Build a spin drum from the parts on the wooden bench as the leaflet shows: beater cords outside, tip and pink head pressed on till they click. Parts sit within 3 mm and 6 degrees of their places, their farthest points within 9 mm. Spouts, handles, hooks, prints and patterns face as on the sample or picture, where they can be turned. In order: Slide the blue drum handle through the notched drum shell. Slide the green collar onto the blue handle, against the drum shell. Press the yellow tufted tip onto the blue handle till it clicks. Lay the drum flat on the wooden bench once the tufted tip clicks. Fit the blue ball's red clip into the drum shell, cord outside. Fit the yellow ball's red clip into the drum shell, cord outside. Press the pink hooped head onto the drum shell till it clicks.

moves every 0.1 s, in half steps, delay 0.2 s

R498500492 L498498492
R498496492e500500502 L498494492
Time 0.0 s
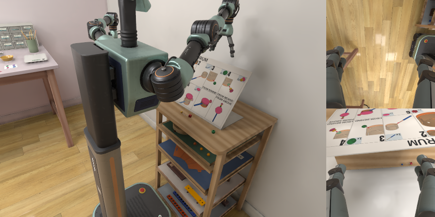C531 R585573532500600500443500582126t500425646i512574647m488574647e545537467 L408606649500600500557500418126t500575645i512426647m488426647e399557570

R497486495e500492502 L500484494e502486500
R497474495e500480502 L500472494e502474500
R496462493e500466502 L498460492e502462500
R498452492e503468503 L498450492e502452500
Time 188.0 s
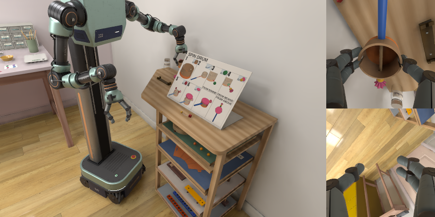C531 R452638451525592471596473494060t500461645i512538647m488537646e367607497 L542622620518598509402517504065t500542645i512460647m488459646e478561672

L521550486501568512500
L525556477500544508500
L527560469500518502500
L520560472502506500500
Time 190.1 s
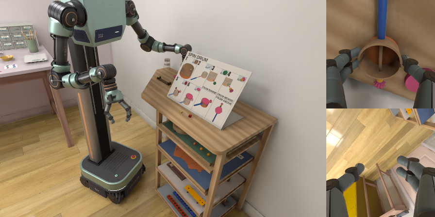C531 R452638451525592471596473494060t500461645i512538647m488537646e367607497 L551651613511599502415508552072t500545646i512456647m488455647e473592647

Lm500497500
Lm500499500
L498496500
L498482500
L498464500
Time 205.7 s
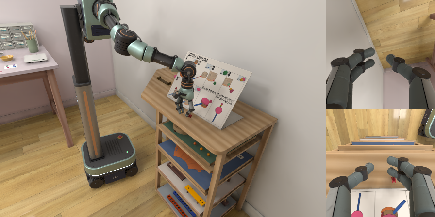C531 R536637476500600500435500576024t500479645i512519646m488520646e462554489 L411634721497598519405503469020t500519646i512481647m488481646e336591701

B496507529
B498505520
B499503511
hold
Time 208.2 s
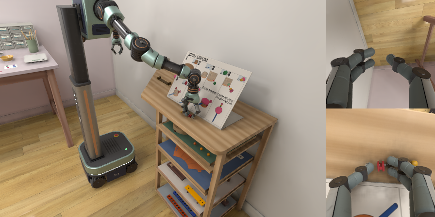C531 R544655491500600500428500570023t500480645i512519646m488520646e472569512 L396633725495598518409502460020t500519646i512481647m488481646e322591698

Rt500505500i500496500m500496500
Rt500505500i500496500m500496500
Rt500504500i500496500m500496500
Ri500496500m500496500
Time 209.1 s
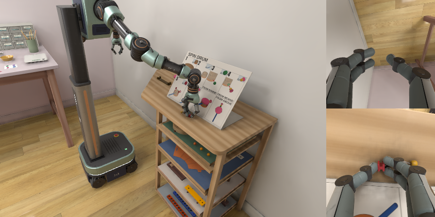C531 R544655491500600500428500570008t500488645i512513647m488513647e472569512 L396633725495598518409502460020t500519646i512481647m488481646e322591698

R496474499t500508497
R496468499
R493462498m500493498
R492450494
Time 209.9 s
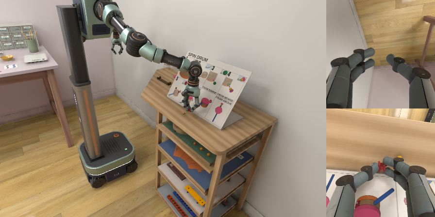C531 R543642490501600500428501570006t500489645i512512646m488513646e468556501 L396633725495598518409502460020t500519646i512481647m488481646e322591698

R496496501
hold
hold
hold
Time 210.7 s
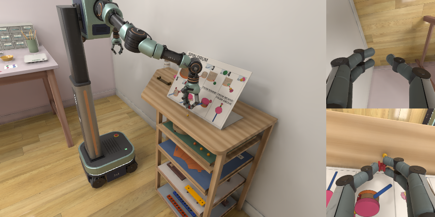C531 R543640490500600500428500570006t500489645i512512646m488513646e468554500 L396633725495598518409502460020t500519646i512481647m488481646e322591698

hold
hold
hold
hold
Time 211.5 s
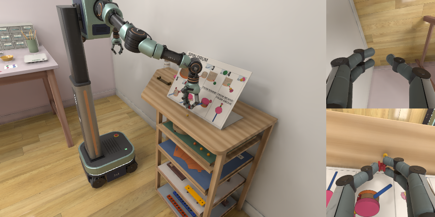C531 R543640490500600500428500570006t500489645i512512646m488513646e468554500 L396633725495598518409502460020t500519646i512481647m488481646e323591698

hold
hold
hold
hold
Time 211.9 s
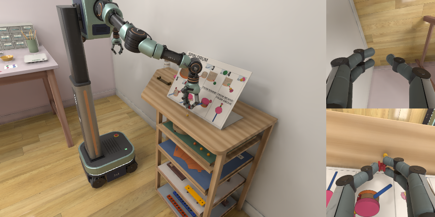C531 R543640490500600500428500570006t500489645i512512646m488513646e468554500 L396633725495598518409502460020t500519646i512481647m488481646e322591698

hold
hold
hold
hold
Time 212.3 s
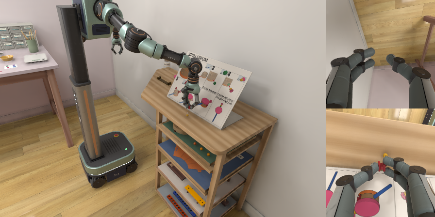C531 R543640490500600500428500570006t500489645i512512646m488513646e468554500 L396633725495598518409502460020t500519646i512481647m488481646e322591698

hold
Rt500506498m500492497
hold
hold
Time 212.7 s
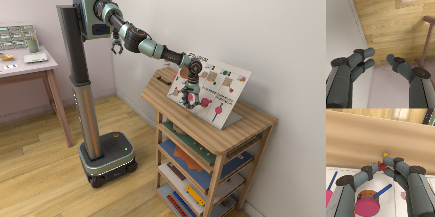C531 R543640490500600500428500570007t500489645i512512646m488513646e468554500 L396633725495598518409502460020t500519646i512481647m488481646e322591698

hold
hold
hold
hold
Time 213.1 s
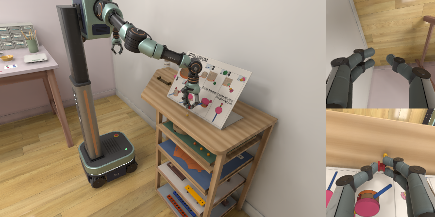C531 R543640490500600500428500570007t500488645i512512646m488513646e468554500 L396633725495598518409502460020t500519646i512481647m488481646e322591698

hold
R488494509499500504500
R478492520497498511500
R465490531494496516500
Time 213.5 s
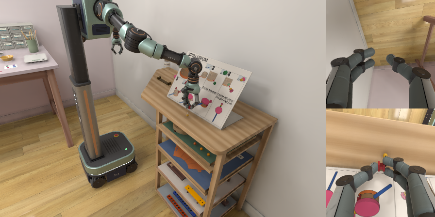C531 R543640491500600500428500570007t500488645i512512646m488513646e468554500 L396633725495598518409502460020t500519646i512481647m488481646e322591698

R453488545493496520500
R438484559490496525500
R429484569488494528500
R422484577486492528500
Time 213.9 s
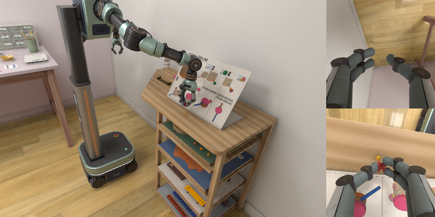C531 R534638498487599495427494568007t500488645i512512646m488513646e468551498 L396633725494598518409502460020t500519646i512481647m488481646e323591698

R420484584487490524500
R421488588490488519500
R422490592491488513500
R429492594496488507500
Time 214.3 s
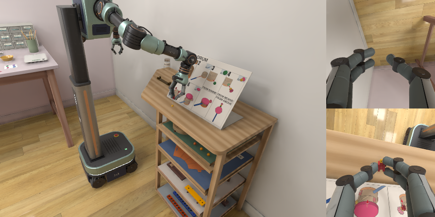C531 R518635515470594483424487564007t500488645i512512646m488512646e467551498 L396633725494598518409502460020t500519646i512481647m488481646e323591698

R432492599500486502500
R441492601507488496500
R449492603511490493500
R459492607516492490500
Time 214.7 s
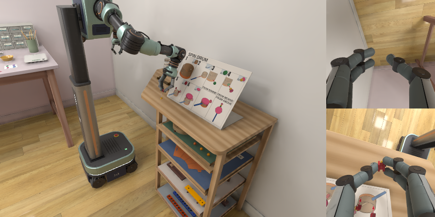C531 R503634536469592478418486556007t500488645i512512646m488512646e463559499 L396633725495598518409502460020t500519646i512481647m488481646e322591698

R470492611522492488500
R480492612526496487500
R491492613527498485500
R507492610527500485500
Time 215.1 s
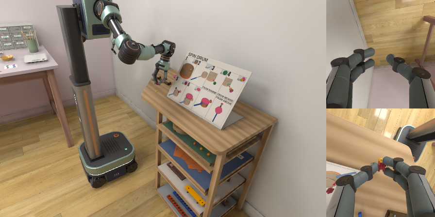C531 R495632560477597488414486549007t500488645i512512646m488512646e457577507 L396633725495598518409502460020t500519646i512481647m488481646e323591698

R519492611528502487500
R533494607526502487500
R544496602522502488500
R557500595518504489500
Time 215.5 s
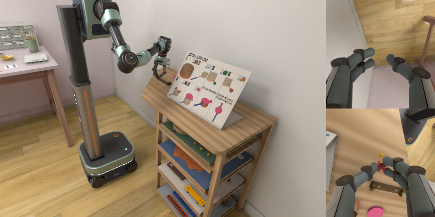C531 R498631585488599508413485547007t500488645i512512646m488512646e454595526 L396633725495598518409502460020t500519646i512481647m488481646e323591698

R567502588512502491500
R576506580
R582510572499500496500
R582516556491500496500
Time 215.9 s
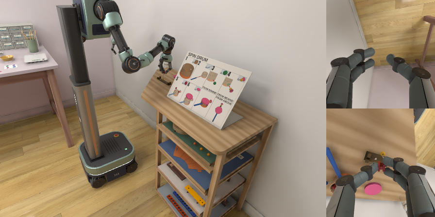C531 R512631606494598520412485546007t500488645i512512646m488512646e458601552 L396633725495598518409502460020t500519646i512481647m488481646e322591698

R577520543485500498500
R566522527481498499500
R556520517481496497500
R544516510484496496500
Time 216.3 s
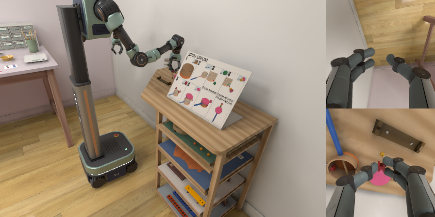C531 R529635618494599512412489547007t500488645i512512646m488512646e467596573 L396634725495598518409502460020t500519646i512481647m488481646e322591698

R530512505489498497500
R515506501
hold
hold
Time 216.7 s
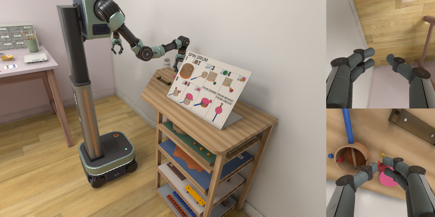C531 R538639621496600501411496545007t500488645i512512646m488512646e472591581 L396634725495598518409502460020t500519646i512481647m488481646e322591698

R499498496500500500500
hold
hold
hold
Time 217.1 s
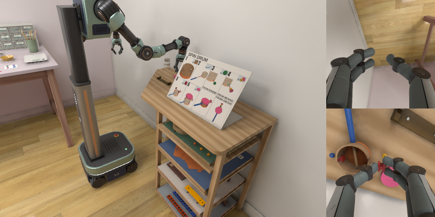C531 R538639620496600501411496545007t500488645i512512646m488512646e472591581 L395633725495598518409502460020t500519646i512481647m488481646e322591698

hold
R500500498
hold
hold
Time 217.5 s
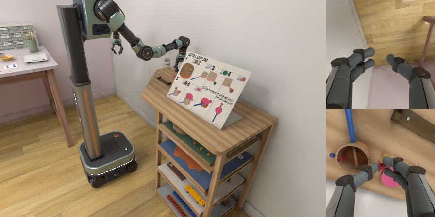C531 R538639621496600501411496545007t500488645i512512646m488512646e472591581 L396634725495598518409502460020t500519646i512481647m488481646e322591698

R500498498t500508497
hold
hold
hold
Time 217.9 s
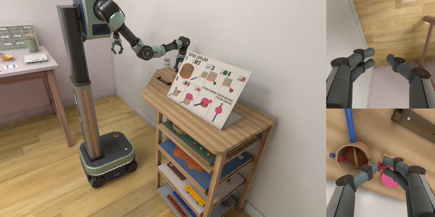C531 R538639620496600501411496545007t500488645i512512646m488513646e472591581 L396634725495598518409502460020t500519646i512481647m488481646e322591698

R510504491500500498500
R521510485499500496500
R526512481497502495500
R525512484497502495500
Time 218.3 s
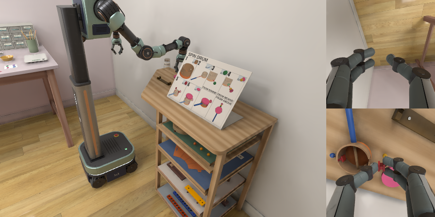C531 R540640620497600501411497545006t500488645i512512646m488513646e473590580 L395634725495598518409502460020t500519646i512481647m488481646e322591698

R514506490
R503500495
hold
R498498499
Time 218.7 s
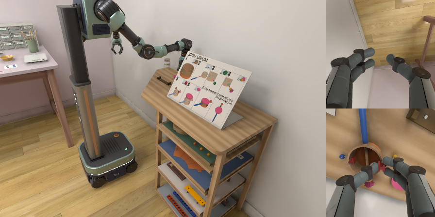C531 R544642617499600499411500546006t500488645i512512646m488513646e475589580 L396634725495598518409502460020t500519646i512481647m488481646e322591698

hold
hold
hold
hold
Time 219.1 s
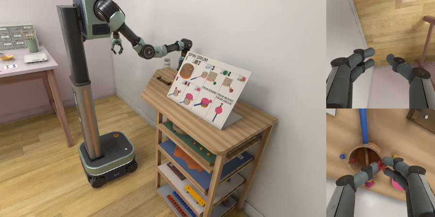C531 R544642617500600499411500546006t500488645i512512646m488513646e475589580 L395634725495598518409502460020t500519646i512481647m488481646e322591698

hold
R498502499500502498500
R498506499499502496500
R498506499499502496500
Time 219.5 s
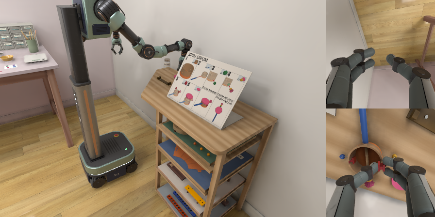C531 R544642617500600499411500546006t500488645i512512646m488513646e474589580 L396634725495598518409502460020t500519646i512481647m488481646e322591698

R498506499
R498508499
R498508499
hold
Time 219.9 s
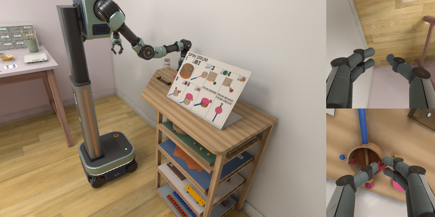C531 R544644617502600498412502547006t500488645i512512646m488513646e473590580 L395634725495598518409502460020t500519646i512481647m488481646e322591698

hold
hold
R498508499
R498518499
R498522499
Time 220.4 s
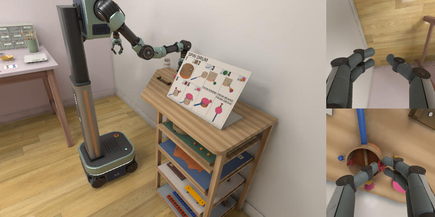C531 R544645617502600498412502547006t500488645i512512646m488513646e473590580 L395634725495598518409502460020t500519646i512481647m488481646e322591698

R500522498
R500520498
R498514499
R498508499
